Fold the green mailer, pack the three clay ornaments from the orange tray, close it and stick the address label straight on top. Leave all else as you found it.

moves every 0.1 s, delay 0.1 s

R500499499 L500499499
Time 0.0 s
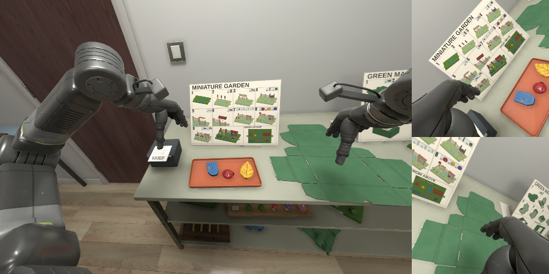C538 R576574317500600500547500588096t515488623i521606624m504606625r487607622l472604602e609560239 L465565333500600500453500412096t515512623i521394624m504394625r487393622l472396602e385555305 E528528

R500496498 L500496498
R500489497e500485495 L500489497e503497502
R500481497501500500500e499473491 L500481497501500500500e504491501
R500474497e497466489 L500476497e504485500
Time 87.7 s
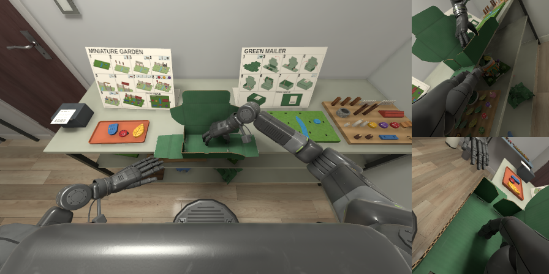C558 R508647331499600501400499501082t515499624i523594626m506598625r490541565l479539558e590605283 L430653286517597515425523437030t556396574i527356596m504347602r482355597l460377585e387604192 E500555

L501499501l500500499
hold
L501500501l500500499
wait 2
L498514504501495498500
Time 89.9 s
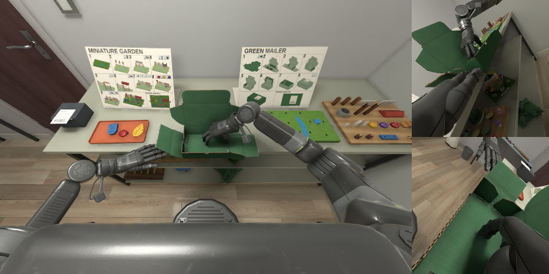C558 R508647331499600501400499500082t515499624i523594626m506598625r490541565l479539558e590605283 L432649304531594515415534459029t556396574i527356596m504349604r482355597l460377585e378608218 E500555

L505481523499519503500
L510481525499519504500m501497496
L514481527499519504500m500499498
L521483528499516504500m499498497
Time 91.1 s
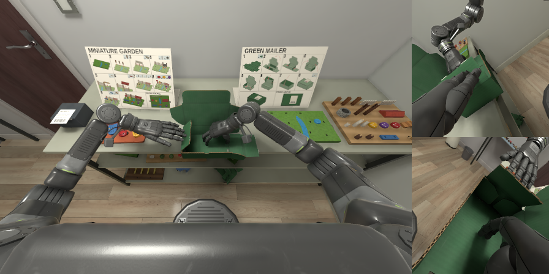C558 R508647331499600501400499500082t515499624i523594626m506598625r490541565l479539558e590605283 L448636324523597500403523500030t556396574i527356596m505346601r482355597l460377585e384610260 E500555

Lt510507504i499505506m499503504r501502502
Lt522532520i498515515m500511511r501521516l501506507
Lt514562538i498524520m501526517r504573519l506542520
Lt480584544i498530520m501539520r507597483l515576501
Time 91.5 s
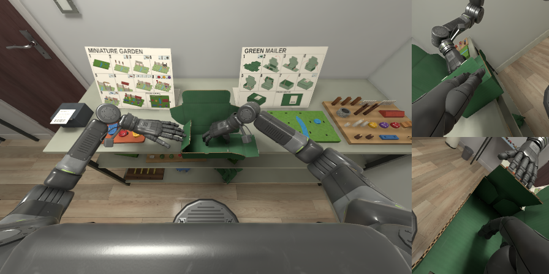C558 R508647331499600501400499500082t515499624i523594626m506598625r490541565l479539558e590605283 L448635324523597500403523500041t573415587i526366607m505351606r483370610l461382590e384610260 E500555

L501502501500500501500t442585529m501531514r506573454l517571469
Lt447556511i499514507m500520507r504529455l505539460
Lt472526499m500514503l506508474
Lt492510497m500512502r500501493l504500491
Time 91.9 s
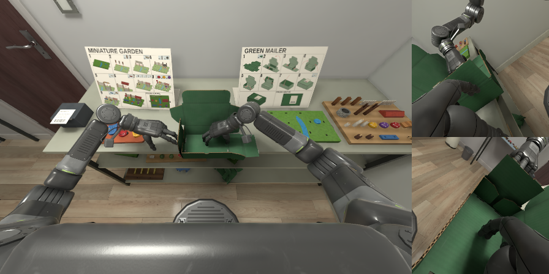C558 R508647331499600501400499500082t515499624i523594626m506598625r490541565l479539558e590605283 L448636324523597500403523500096t523506625i524393624m506389624r490459572l477462566e384611259 E500555

L500500501t494504498r500500496l502499496
Lt494502499
Lt496501500
Lm500498500
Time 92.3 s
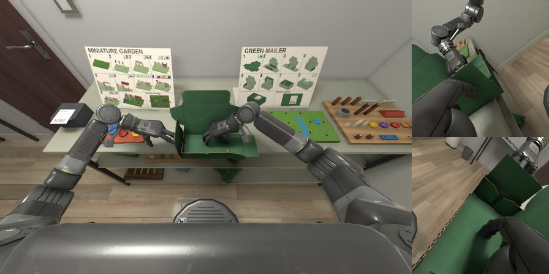C558 R508647331499600501400499500082t515499624i523594626m506598625r490541565l479539558e590605283 L448636324523597500403523500096t516512623i524395624m506399626r490460567l479461560e384610259 E500555

Lm500497500
Lm500496499
L501499501t500498500i500502500m500500499
L509492503500500497500t500493501i500507501m500506499
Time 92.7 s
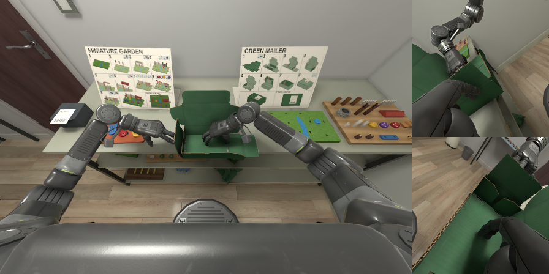C558 R508647331499600501400499500082t515499624i523594626m506598625r490541565l479539558e590605283 L448636324523597500403523500096t515512623i524395625m506398626r490460567l479461560e384610259 E500555

L518483506500500494500t500488502i500512501m500511500
L524478508500500492500t500485501i500513500m500512500
L524478509500500492500t500487500i500511500m500512500
L523487506500500492500t500490500i500511500m500512500
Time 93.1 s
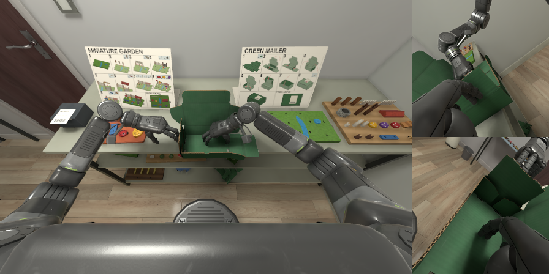C558 R508647331499600501400499500082t515499624i523594626m506598625r490541565l479539558e590605283 L456629326531595500405531500072t515498625i524410625m506412625r490460567l479461560e388612264 E500555

L522499503500500493500t500490500i500510500m500505500
L521507501500500495500t500495500i500504500m500503500
L519510501500500496500t500497500i500503500
L517512501t500501500
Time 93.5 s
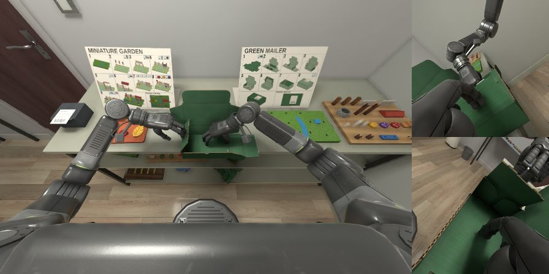C558 R508647331499600501400499500082t515499624i523594626m506598625r490541565l479539558e590605283 L465628327540592500408540501052t515488625i524422625m506420625r490460567l479461560e393616264 E500555

L516513501499500500500t500495500i500502500m500503500r500500499l500500499
L513512501499500503500t501489499i500503500m500505499r500500497l500500497
L509510501500500505500t500498499i500498500m500498500r500500499l500500499
L506507501500500505500t500502500m500495501r500500501l500500501
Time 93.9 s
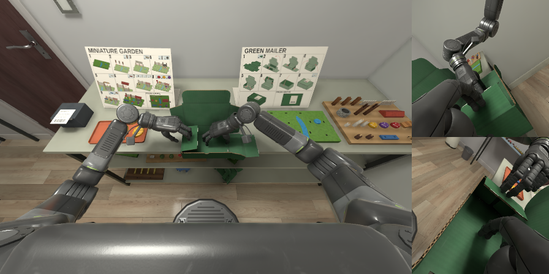C558 R508647331499600501400499500082t515499624i523594626m506598625r490541565l479539558e590605283 L471633327539592500408539500040t516481624i523425625m506426624r490460565l479461558e396617265 E500555

L505504501500500504500m500493502
L505503501500500504500
L505501501500500504500m501497501
L504500502500500504500
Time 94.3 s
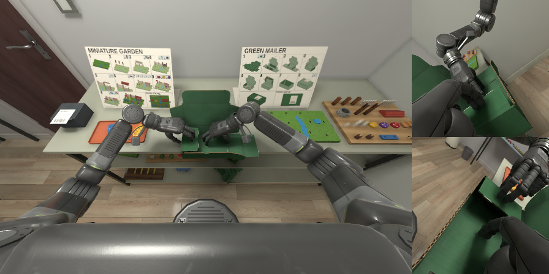C558 R508647331499600501400499500082t515499624i523594626m506598625r490541565l479539558e590605283 L472634327533594500406533500049t515485624i524422625m506420625r490460566l478461560e397617267 E500555

L504500501500500504500
hold
Lm500500501
Lm500501500
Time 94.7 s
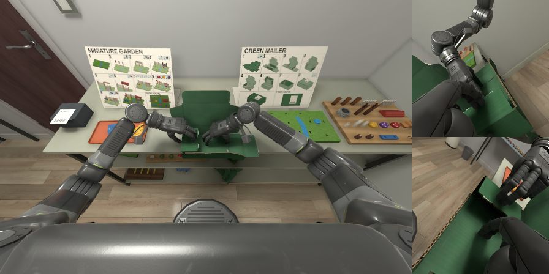C558 R508647331499600501400499500082t515499624i523594626m506598624r490541565l479539558e590605283 L473634327529596500404529500050t515485624i524422625m507419626r490460566l478461560e397617268 E500555

hold
R503513499 Lm499501500
R503502499499501498500 Lm499502500
R503486500499501500500
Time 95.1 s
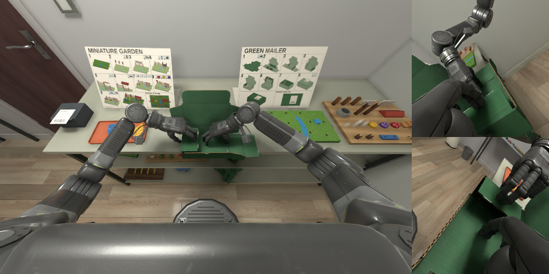C558 R508647331499600501400499500082t515499624i523594626m506598625r490541565l479539558e590605283 L473634327529596500404529500050t515485624i524422625m507419626r490460566l478461560e397617268 E500555

R502465501l500500501
R501448501t500499500r500500502 Lm500502499
R501447498501505501500 Lm500502499
R501451497502511504500t500499500
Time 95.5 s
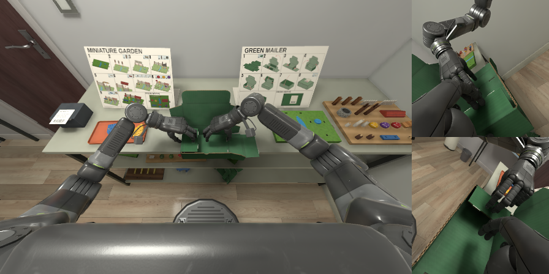C558 R509632330499600500400499502082t515498624i523595625m506596625r490541566l478539559e592599285 L473634326529596500404529500049t515485624i524422625m506420625r490460566l478461560e397616267 E500555

R501461496503516505500 Lm500502500
R501471496503518505500
R501476496503518505500
R500478496503518506500
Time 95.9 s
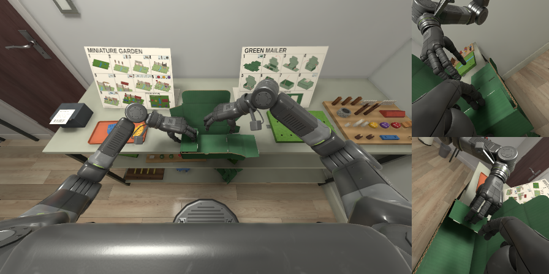C558 R509617329493600506403491525083t515498624i523595625m506596625r490541566l478539559e598597283 L473634326529596500404529500049t515485624i524422625m506421625r490460566l478461560e397616267 E500555

R500479496504519506500
R500478496504519506500
R500478495503518505500
R500478495503518505500
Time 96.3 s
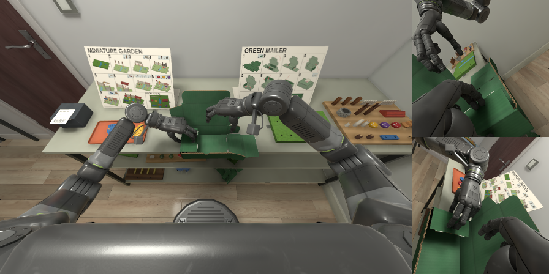C558 R509608328487598514415481549083t515498624i523595625m506596625r490541566l478539559e600597280 L473634326529596500404529500049t515485624i524422625m506421625r490460566l478461560e397616267 E500555

R500479496503518506500 Lm500501501
R500479496503518506500
R500478496504519505500
R500478496504519505500
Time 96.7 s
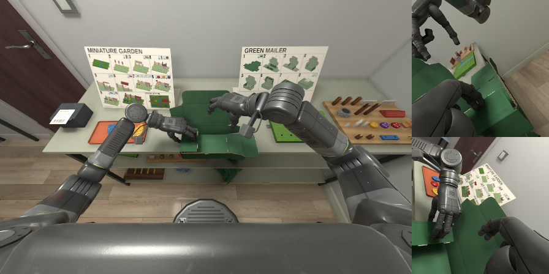C558 R509598327484596523433472569083t515498624i523595625m506596625r490541566l478539559e598599281 L473634326529596500404529500048t515485624i524422625m506422626r490460566l478461560e397616267 E500555

R499478499503518505500
R500478504503518505500
R499480520503514504500 Lm501500499
R499484537502509503500e488490515
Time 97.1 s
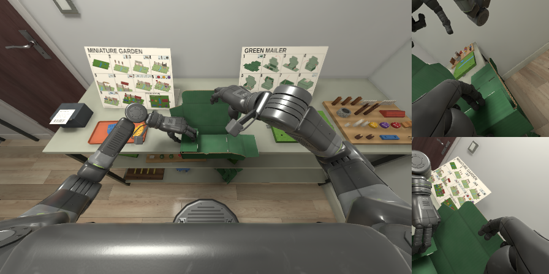C558 R509589328484593532455464582083t515498624i523595625m506596625r490541566l478539559e591598287 L473634326529596500404529500048t515485624i524422625m506422626r490460566l478461560e397616268 E500555

R500492546501505501500
R501502544
R500516529500500500500
R500526510 Lm499500500
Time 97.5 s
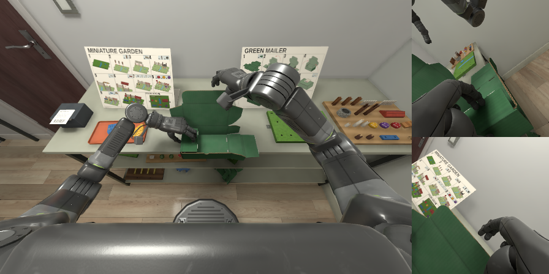C558 R509588347485593534461463584083t515498624i523595625m506596625r490541566l478539559e589597290 L473634326529596500404529500049t515485624i524422625m507421625r490460566l478461560e397617267 E500555

R501522495
R501508486
R500500483
R500499482 Lm500501501
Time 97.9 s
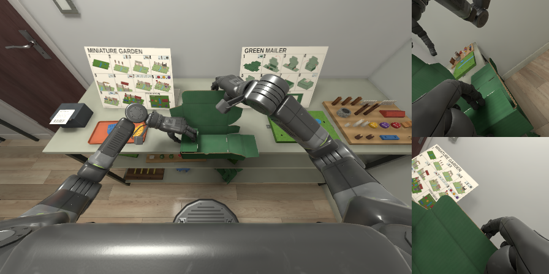C558 R509595345484593534461463584083t515498624i523595625m506596625r490541566l478539559e590601286 L473634326529596500404529500049t515485624i524422625m506421625r490460566l478461560e397617267 E500555

R500499483
R500499484 Lm500501501
R500499488
hold
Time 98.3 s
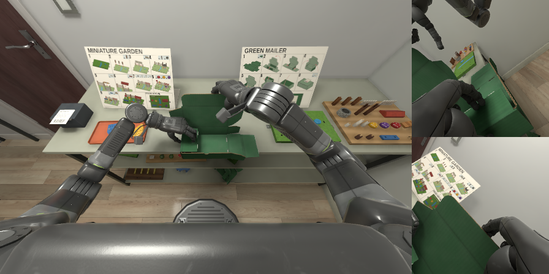C558 R509594338484593534461462584083t515498624i523596625m506596625r490541566l478539559e591602285 L473634326529596500404529500049t515485624i524422625m506421626r490460566l478461560e397617267 E500555

hold
hold
Lm500500499
hold
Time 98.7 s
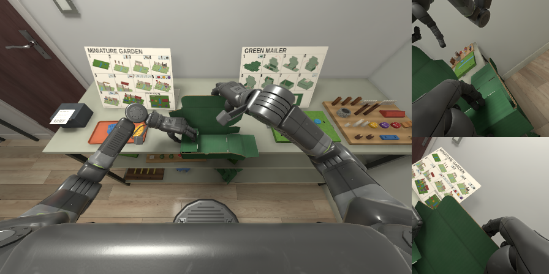C558 R509594337484593534461463584083t515498624i523596625m506596625r490541566l478539559e591601285 L473634326529596500404529500049t515485624i524422625m506421626r490460566l478461560e397617267 E500555

hold
R500498500
hold
hold
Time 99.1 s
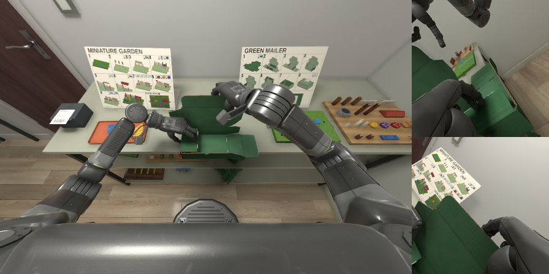C558 R509594337484593534461463584083t515498624i523596625m506596625r490541566l478539559e591601285 L473634326529596500404529500049t515485624i524422625m506421625r490460566l478461560e397617267 E500555

hold
L502506500500500508500t500495500i500504500m500504500
L503511499499500516500t500490500i500510500m500510500
L503512499500500519500t500488500i500512500m500511500
L501511499500500520500t500499500i500505500m500501500
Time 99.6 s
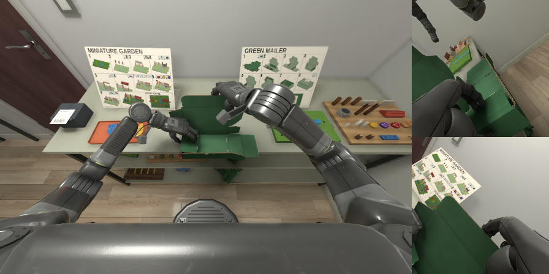C558 R509594338484593534461463584083t515498624i523596625m506596625r490541566l478539559e591601285 L473637326515599500401515500040t515482625i524428625m506425625r490460566l478461560e398614272 E500555

L501510499500500520500t501493498i500499499m500500499r500500499l501500499
L500508500500500519500r500500498l501500498
L499506500500500518500t500492499i500504500m500505500r500500497
L499505499500500515500i499507500m500505500l500500498
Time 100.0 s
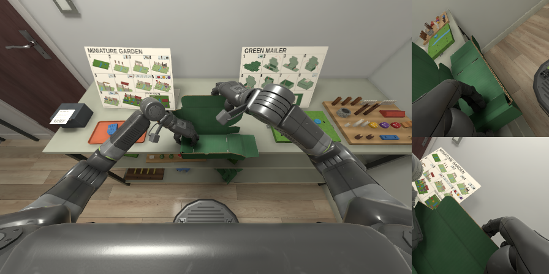C558 R509594337484593534461463584083t515498624i523596625m506596625r490541566l478539559e591601285 L472641326487599500401487500034t516476624i524428625m506427625r490460565l479461558e402611280 E500555

L498503499500500509500
L497501499t500494499i499505499m500503499r500499498
R500499499 L496500500t500493499i500504499m500504499l500499499
L495499499500500498500t501492499i500505499m500504499
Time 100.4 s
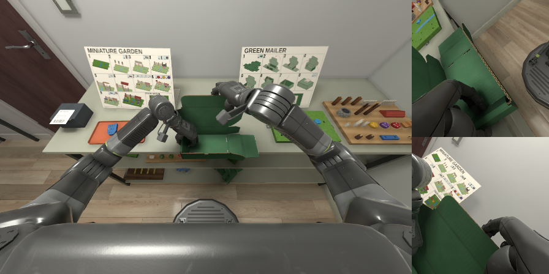C558 R509594337484593534461463584083t515498624i523596625m506596625r490541566l478539559e590601285 L471642326476597500403476500024t515472624i523434625m506432624r490459562l479461557e403610281 E500555

L495498499500500497500t501492498i500507499m500504499r500500499l500500499
L496497499500500497500t501491498i499508499m500505499
Lt501489497i499509498m499506498r500500499l500500499
L499498499t501487497m499506499
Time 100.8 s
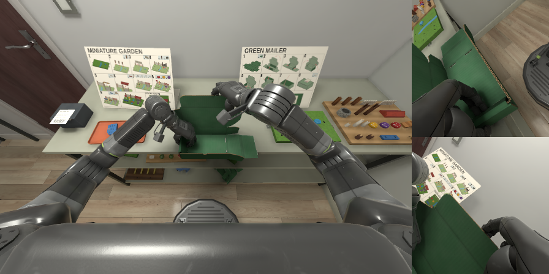C558 R509594337484593534461463584083t515498624i523596625m506596625r490541566l478539559e591601285 L469642326479598500402479500021t515471624i523435625m507435624r490459561l478460556e401610280 E500555

Lt501485496i499509497m500507498r500499499l501499499
Lt502484496i499510497m500507498r500499499
Lt502483495i499510497m500508497r500500499
Lt502481494i498511497m499509497r500500499l500500499
hold
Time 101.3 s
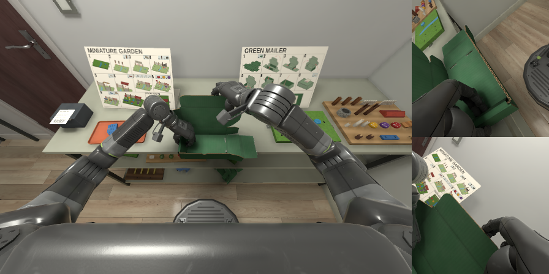C558 R509594337484593534461463584083t515498624i523596625m506596625r490541566l478539559e591601285 L469642326480598500402480500020t515470624i524437625m506435625r490458560l479459554e401610280 E500555

L499499498t502479493i498512496m500510496r499499499l500500499
hold
Lt503477492i499512496m500511496r500500499l500500499
Lt503476492i499512496m499511496r500500499
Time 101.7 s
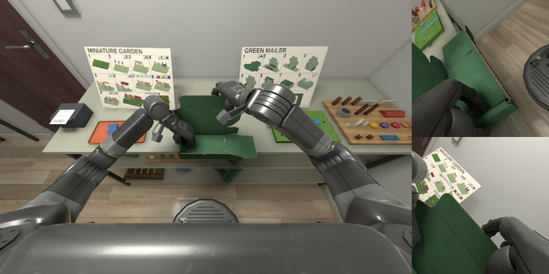C558 R509594337484593534461463584083t515498624i523596625m506596625r490541566l478539559e591601285 L469642326480598500402480500018t515470624i523438625m507436624r490458559l478459553e401610280 E500555

L500499499t503475491i498513496m499511496r500500498
Lt503476491i498514495m499511495l500499499
Lt503477491i498514495m499511495r500499499
Li498514494m499511495
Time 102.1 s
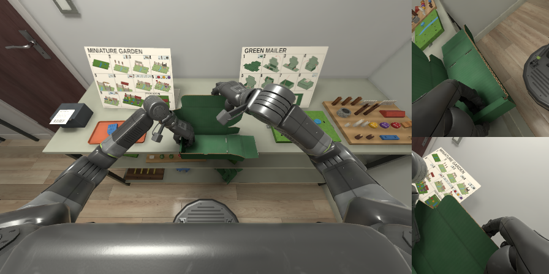C558 R509594337484593534461463584083t515498624i523596625m506596625r490541566l478539559e591601285 L469642326479598500402479500005t515462622i523442624m506441623r490458557l478459552e401610280 E500555

Lt503479491r500499499
L500500499t503478490i497515494m500511495l500500499
L500501499
L500501499
Lt503476490m499511495
